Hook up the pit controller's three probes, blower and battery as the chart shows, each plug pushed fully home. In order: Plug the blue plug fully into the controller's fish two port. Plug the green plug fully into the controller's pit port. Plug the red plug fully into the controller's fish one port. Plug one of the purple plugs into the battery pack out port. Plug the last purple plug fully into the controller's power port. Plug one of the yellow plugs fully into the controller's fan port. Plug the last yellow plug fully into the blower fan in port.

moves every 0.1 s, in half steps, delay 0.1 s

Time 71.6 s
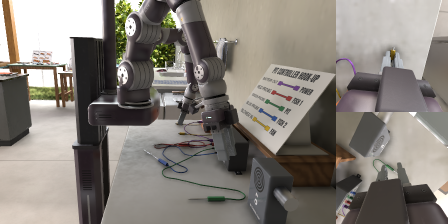C516 R541573401524595481437500423030e499460440 L520611594471596501503500600013e517490585

L501454497500496500500
L508432498501498497500
L517418503504502494500
L543416517505516487500
L567422530508530479500
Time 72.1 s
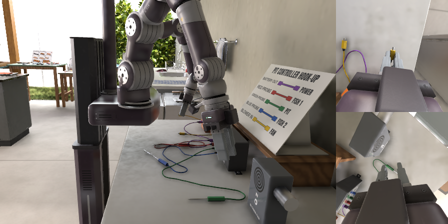C516 R541573401524595481437500423030e499460440 L525593595477597505506497600013e508476580

L581428537508538474500
L589432538509540472500
L593436533509544472500
L597438527511546471500
L603444516513548472500
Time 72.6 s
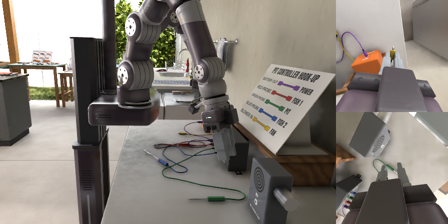C516 R541573401524595480437500423030e499460440 L549574604506598517541482589013e502467577

L606450501516550473500
L608458485519552474500
L605466468519554474500
L587476446512562479500
L564484424505568487500
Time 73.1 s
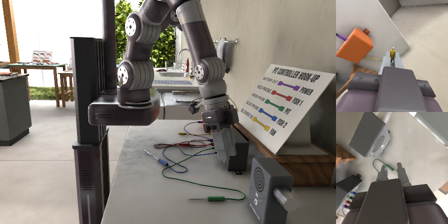C516 R541573401524595480437500423030e499460440 L577564598537591521573458554013e505467573

L533496407499570498500
L505506398497570508500
L478514393497568512500
L458518392497566517500
L440520400499558521500
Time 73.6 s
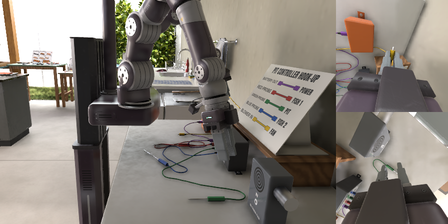C516 R541573401524595480437500423030e499460440 L578566571536593497593464500013e506466567

L424524410500550520500
L412526422502542519500
L404524432503534521500
L399524437505532520500
L401524436506532517500
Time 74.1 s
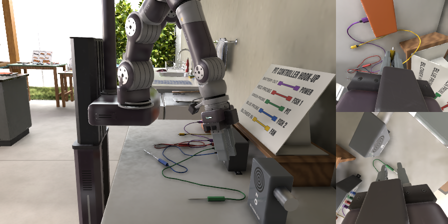C516 R541573401524595481437500423030e499460440 L556572550517598491591481463013e501464559

L408526431509534514500
L416526425507536510500
L431524415506540504500
L449522407504544498500
L468522400498548492500
